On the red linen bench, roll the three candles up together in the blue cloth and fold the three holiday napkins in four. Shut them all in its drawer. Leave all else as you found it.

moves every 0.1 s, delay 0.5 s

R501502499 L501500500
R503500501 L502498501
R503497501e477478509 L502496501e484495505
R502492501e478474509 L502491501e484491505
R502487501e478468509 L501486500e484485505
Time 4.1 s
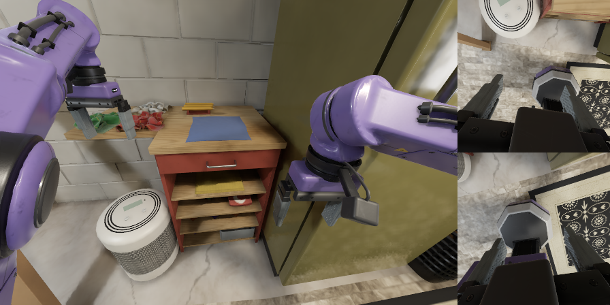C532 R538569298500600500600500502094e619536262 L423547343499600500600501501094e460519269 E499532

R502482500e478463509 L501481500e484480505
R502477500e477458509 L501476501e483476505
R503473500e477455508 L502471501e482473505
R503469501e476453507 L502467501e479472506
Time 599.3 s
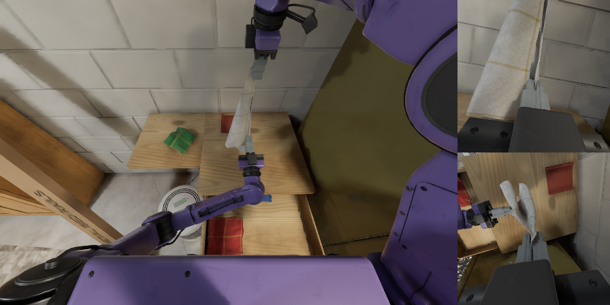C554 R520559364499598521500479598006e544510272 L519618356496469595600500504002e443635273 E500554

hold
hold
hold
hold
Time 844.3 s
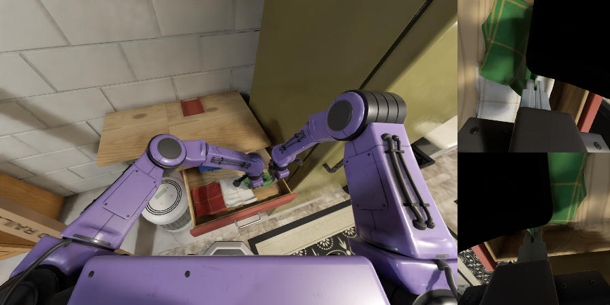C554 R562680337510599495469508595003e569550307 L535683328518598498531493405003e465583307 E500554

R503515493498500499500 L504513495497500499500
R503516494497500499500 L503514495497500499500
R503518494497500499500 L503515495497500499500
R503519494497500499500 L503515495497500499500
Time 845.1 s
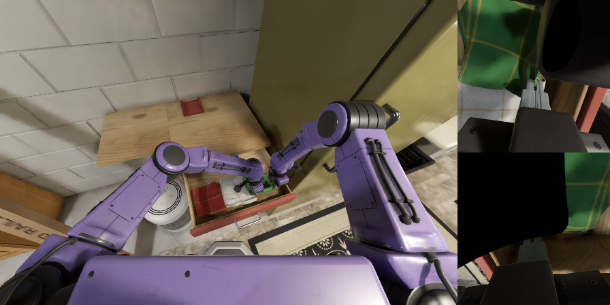C554 R564688331512599489469514594003e568557309 L537689323519598492531486406003e466588306 E500554

hold
hold
hold
hold
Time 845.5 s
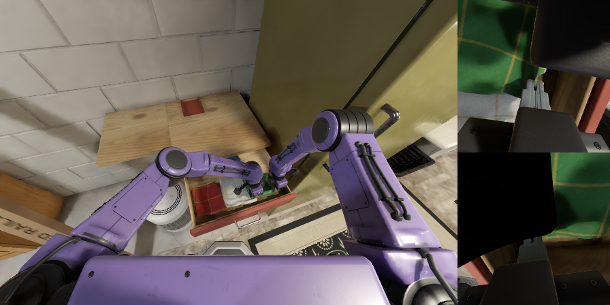C554 R565694329514598486470518594003e568562310 L537694321521597488531482406003e467592305 E500554

R501502500499500501508 L502503501499500500510
R502502499499500501519 L503502500499500500519
R502502498 L503502500
R502501498500500501505 L504502499500500501505
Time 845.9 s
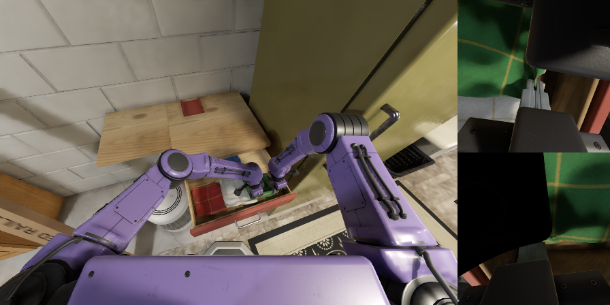C554 R565696329514598485470519593003e567564311 L538695321521597488530481407003e467594304 E500554

R502500497 L504502497
R502499496500500500505 L504501496500501500505e483495507
R502497495 L503499497e481493508
R502495496 L502496498500500500500e481491509
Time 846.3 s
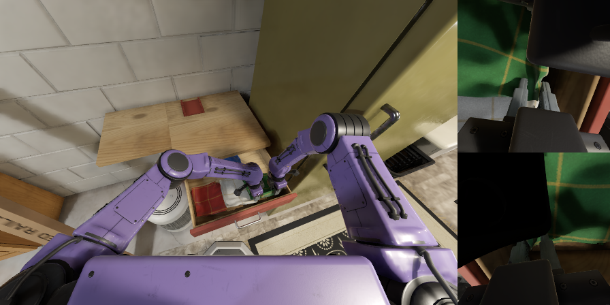C554 R565696328513598484469519593022e568564310 L538695320521597487530481407022e467594304 E500554

R501490499 L502491500
R501484502501500501500 L501485502501500501500
R500477503502500501500 L501479504502500501500
R500472503503500501500 L500475504503500502500
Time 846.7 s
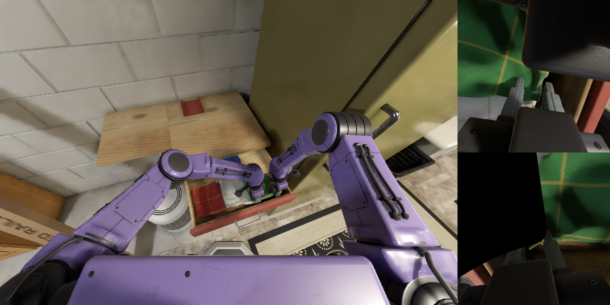C554 R565695327513598484469519593032e568564310 L538695319521597487530481407032e467593304 E500554

R499470501503500502500 L498472501504500502500
R499469500504500502500 L494471499504500502500e476464512
R497469498504500502500e482462486 L489471496505500503500
R495468497505500502500e480462484 L484470494505501503500
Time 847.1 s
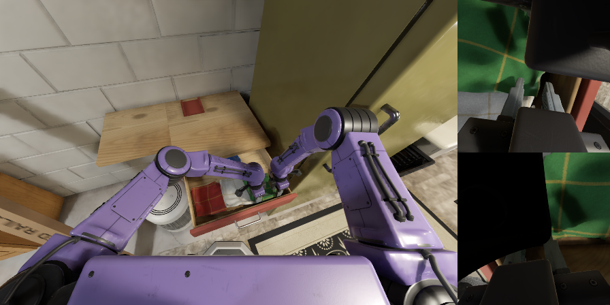C554 R565690327513598485469518593032e569558309 L538689318521597488530482406032e466589306 E500554

R494468496504500503500e481461483 L478470491506501504500
R494468495505500503500e485463481 L475471489506500504500
R496469495504500504500e487464479 L474473487506500505500
R498470494504500504500e489466478 L474476486506500505497
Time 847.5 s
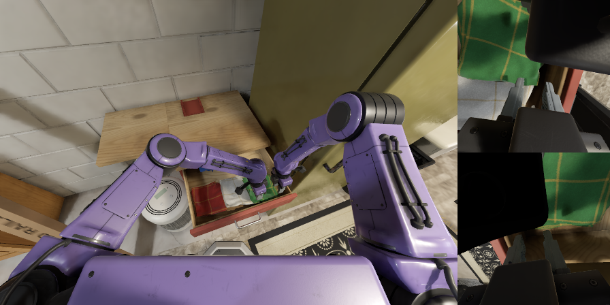C554 R565680327511599489469514594032e569549307 L537680318519598492531486406032e465581308 E500554

R501472493503500504500e492468478 L474480483506500505500
R503472491503500503500e494469477 L474483480506500505500
R505472489503500503500e497469475 L474485475507500506500
R506472486502501504500e498469472 L473487471507500506500
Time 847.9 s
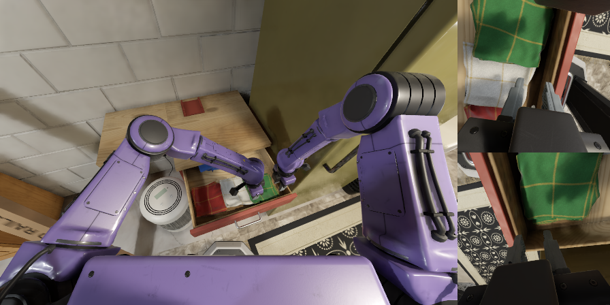C554 R562669325508600495469507595032e569538302 L529670315515599499531495405032e461567309 E500554

R507474484502500504500e499471472 L473488469507500506500
R507476484502500504500 L475490470507500506500
R506481487 L479491474506500505500
R506485490501500502500 L484494480504500504500e491478490
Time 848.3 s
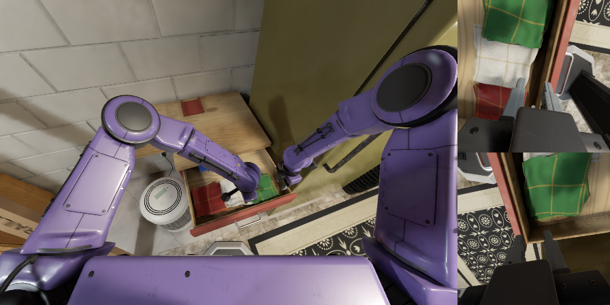C554 R562659322504600499469502595032e572528296 L520662308510599507531503405029e458554307 E500554

L490497489e486486495
R502496499500500501500 L496499496501500502500e485492499
R501500501
L501501502
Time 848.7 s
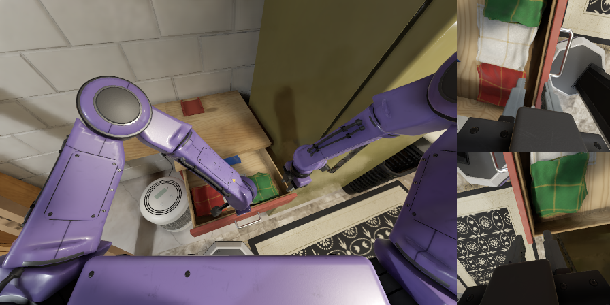C554 R564649316500600502469498595032e579518285 L510657297504599516530514406029e461540301 E500554

hold
hold
R502501501
L502501502
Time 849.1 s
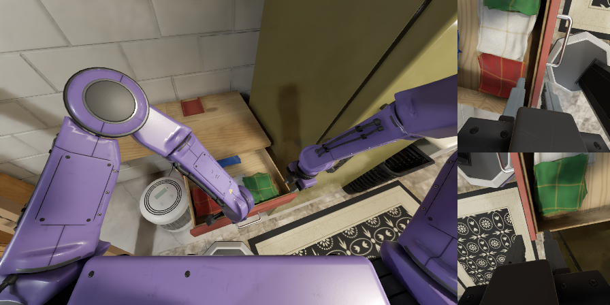C554 R565646315499600503469497595032e580516282 L507656294502598518530517406029e461537300 E500554

R502501502 L503500502
hold
hold
R502501502
hold
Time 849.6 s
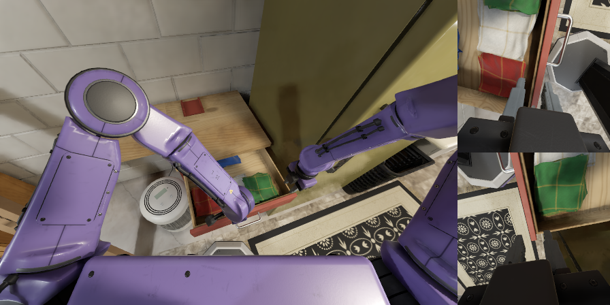C554 R565647315499600503469497595032e581516282 L507656293501598518530517406029e462538300 E500554

hold
L507507497501500501497
L513514492
L521522485502499502500e517515502
L525527482502499503500e517527507
L528530481503499504500e515539511
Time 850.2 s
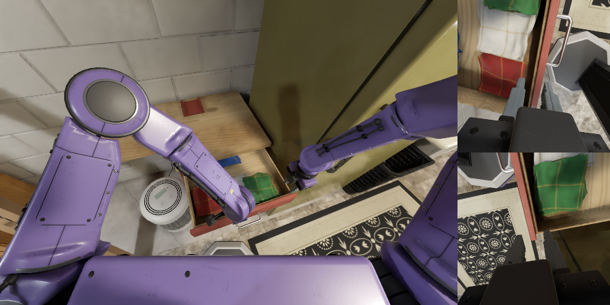C554 R565647315499600503469497595032e581516282 L507656293501598518530517406029e462538300 E500554

L528532481503499503496e510545513
L526532485502499503500e507545511
L522531490e502542509
L516530497e493538510
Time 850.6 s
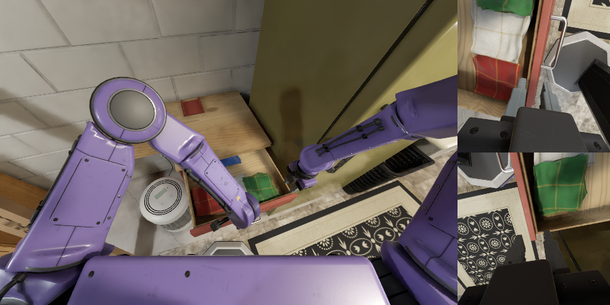C554 R565646315499600503469497595032e581516282 L511661290500598519530518406026e467540299 E500554

L512530502501500501500e488535510
R501501502 L509529507e483535511
L507528510500500501500e481534509
L506525510500500501500e478529509
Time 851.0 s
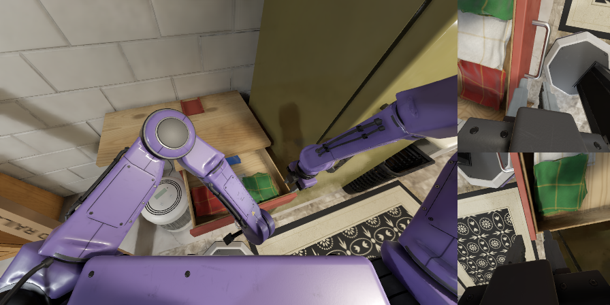C554 R565646315499600503469497595032e581516282 L520672283495598521531522407022e477560302 E500554

L504520508e481521507
L503513505e483512506
R502501501
L502504502
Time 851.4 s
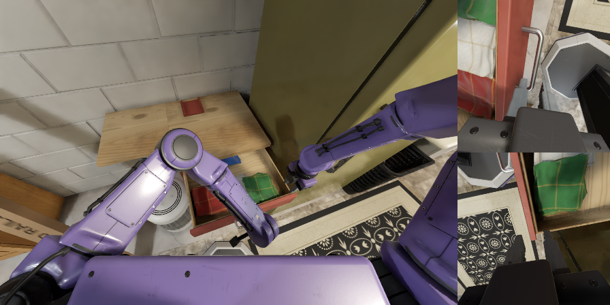C554 R565646315499600503469497595032e581516282 L523680283494597522531523407022e477571303 E500554

hold
R502501501
hold
hold
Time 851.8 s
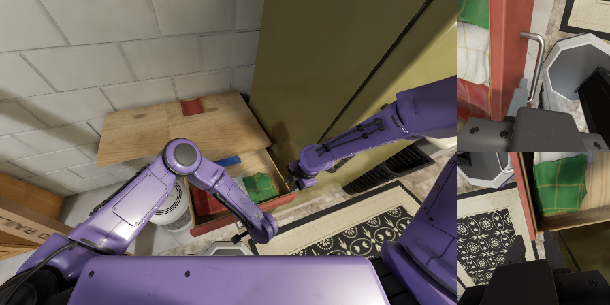C554 R565646315499600503469497595032e581516282 L524686286493597522530523407022e475581304 E500554

L502506502e486500506
L501511503e483508506
L501517505e478517506
L501520505e475523505
L501519505500500501500e476522504
L501516503e477517504
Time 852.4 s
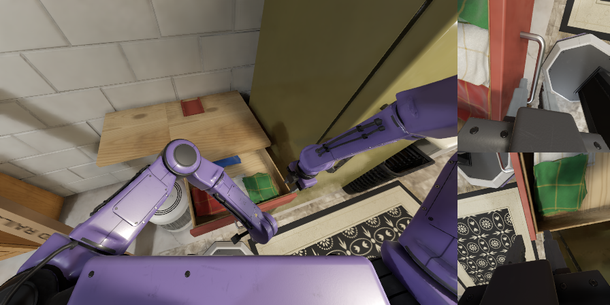C554 R565646315499600503469497595032e581516282 L524686286493597522530523407022e474582304 E500554

L501510503
L501506501
L502503502500500500500
L502502501500500500491
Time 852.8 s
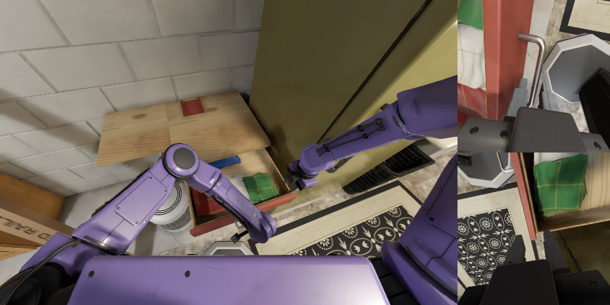C554 R565646315499600503469497595032e581516282 L524690287493597522530523407022e472588304 E500554

hold
L501502501
hold
hold
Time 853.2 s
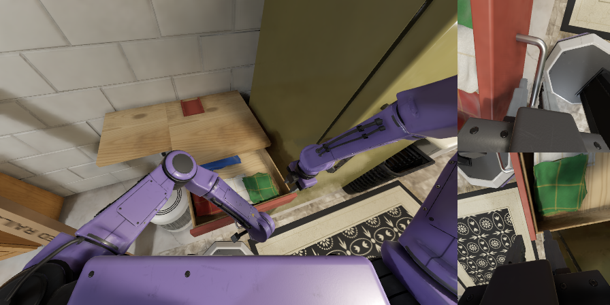C554 R565646315499600503469497595032e581516282 L524694287493597521530523407022e470593303 E500554

hold
L500502504
L499503506
L498503509
L498503511
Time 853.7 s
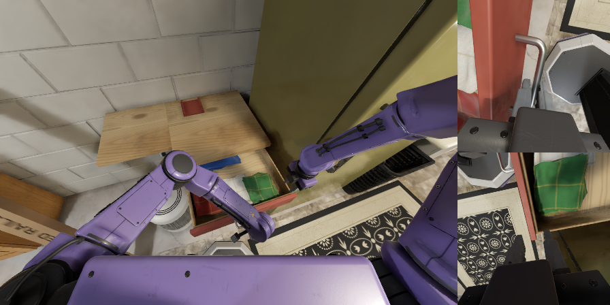C554 R565646315499600503469497595032e581516282 L524694287493597521530522407013e470593303 E500554

L497503514501500501500
L497503515
L496502517502500501500
L495502519
L495502521503500501500e479494508
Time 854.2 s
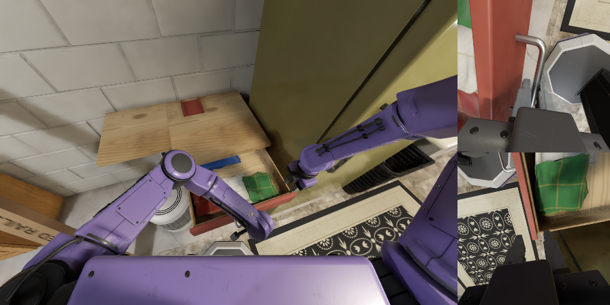C554 R565646315499600503469497595032e581516282 L524694289493598521530522407013e469593304 E500554

L494502523503500501500
L494502525504500501500
L493502528504500501500
L493502530505500502500
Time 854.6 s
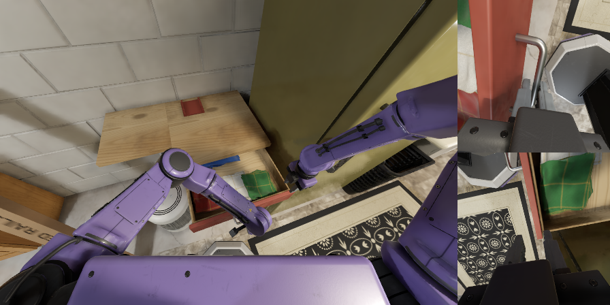C554 R565646315499600503469497595032e581516282 L522694293492597522530523408013e468592305 E500554

L492502532505500502500e478491508
L492502532505500502500e479494507
L491502533505501502500
L491502532506501502500
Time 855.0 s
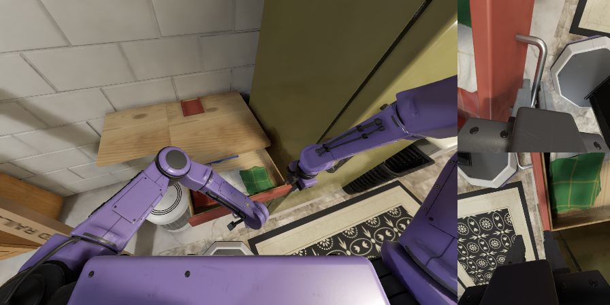C554 R565646315499600503469497595032e581516282 L520694301492596525530527409013e465591306 E500554

L491502533506500502500
L492502531505500502500
L492502531505500502500e480494506
L492501530505500502500e478494506
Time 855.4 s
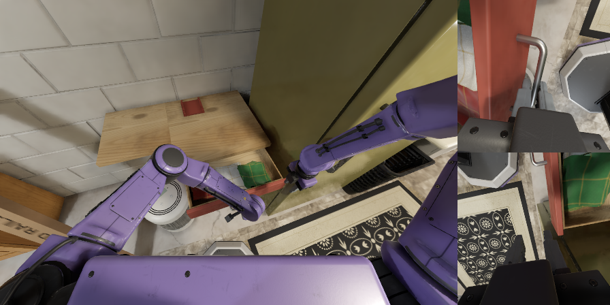C554 R565646315499600503469497595032e581516282 L517694310490595530530532410013e463590306 E500554

L492501530505500501500
L492501530504500501500
L492501530504500502500
L492501530505500502500
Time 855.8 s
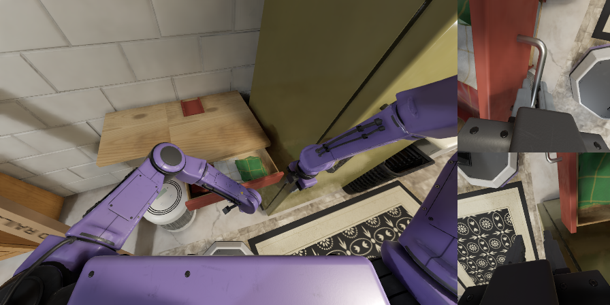C554 R565646315499600503469497595032e581516282 L514694320488593536529538412013e462589307 E500554

L492501530505500502500
L492501529505500502500e482496504
L492501529504500502500e482497504
L493501529504500502500e481497503
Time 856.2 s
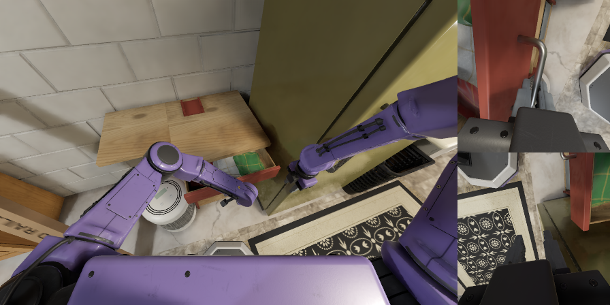C554 R565646315499600503469497595032e581516282 L511694329487591540528542414013e460589308 E500554

L493501528504500502500
L493501527504500501500
L494501526504500501500
L494501524504500501500
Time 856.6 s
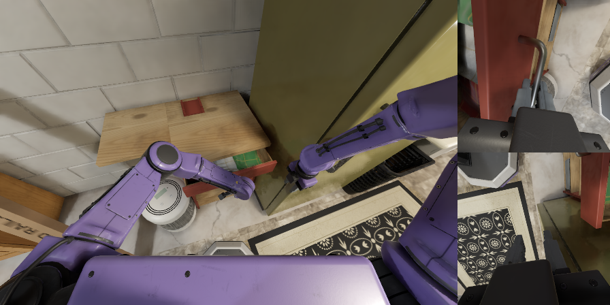C554 R565646315499600503469497595032e581516282 L508694338485588544528547416013e459589308 E500554

L494501524
L494501522503501501500
L495501522
L495501520502500502500
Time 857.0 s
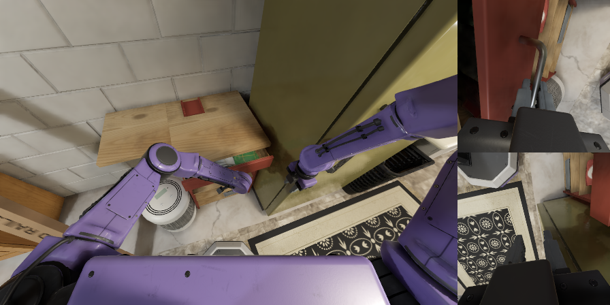C554 R565647315499600503469497595032e581516282 L505694345484587547527550418013e459590307 E500554

L496501517e485498503
L498501511501500501500
hold
hold
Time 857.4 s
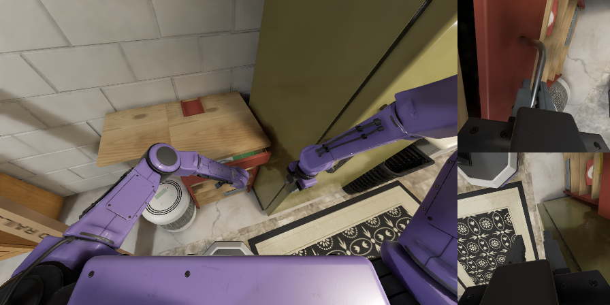C554 R565647315499600503469497595032e581516282 L503694353484585551527553420013e458590307 E500554

hold
L501501503
L500501505
L499501507
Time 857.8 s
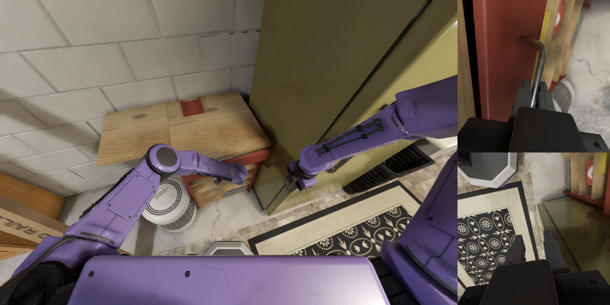C554 R565646315499600503469497595032e581516282 L501694357483584551526554420013e458591307 E500554

L499501508
L499501509
L499501509
L499501509
L499501509
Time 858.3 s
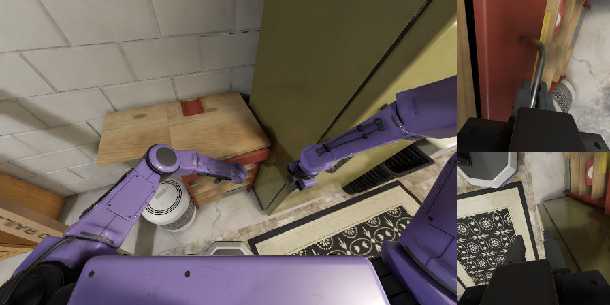C554 R565646315499600503469497595032e581516282 L501694358483584552526554420014e458591307 E500554

L499501509501500501500
L499501509
L499500509
L499500509
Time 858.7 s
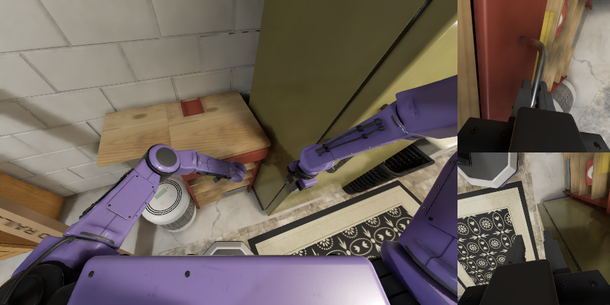C554 R565646315499600503469497595032e581516282 L500694360483584551526554420013e458591307 E500554

L500500509
L500501509
L500501509
L500501508
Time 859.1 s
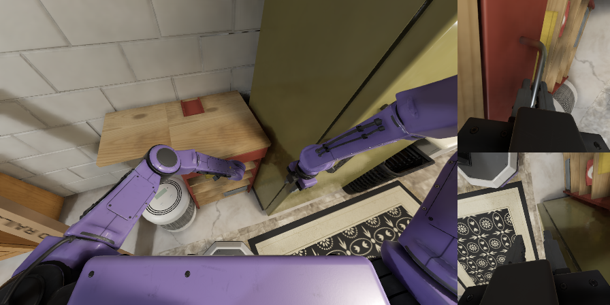C554 R565646315499600503469497595032e581516282 L500694362483584552526555420014e458592307 E500554

L500501506
hold
hold
hold
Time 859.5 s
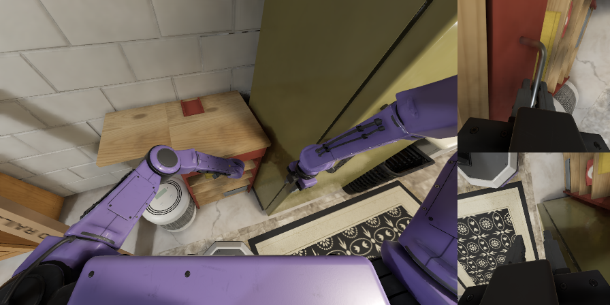C554 R565646315499600503469497595032e581516282 L499694365483584552526555420014e458592307 E500554

L501501505
L501501505501500500504
L501501504
L502501501
L503499499
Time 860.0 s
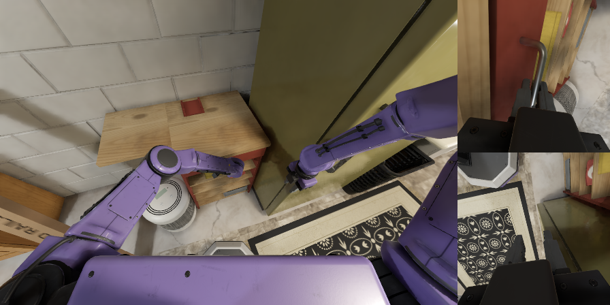C554 R565646315499600503469497595032e581516282 L499694365483584552526554420014e458592307 E500554

L504495497
L505489493e481485507
L506484490e479481508
L506480487e477477508
L506478485500501501509
